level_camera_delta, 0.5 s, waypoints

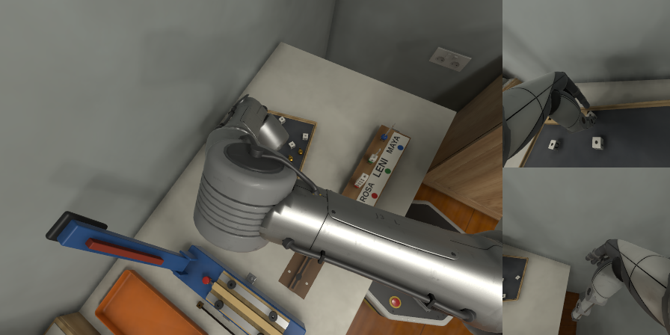R 186 317 532, 0 100 0, -64 0 77, 104, tips 9 -10 133, 25 112 135, 7 113 135, -11 113 131. L -163 739 312, -11 99 13, 99 10 10, 9, tips 16 -32 134, 17 -69 136, 7 -47 80, -11 -43 71. Camera 778, -12 93 34, 99 13 0

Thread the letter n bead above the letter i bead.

R500500500500500500500 L500513500500501500491t501495500i501508500m500500499r500500500
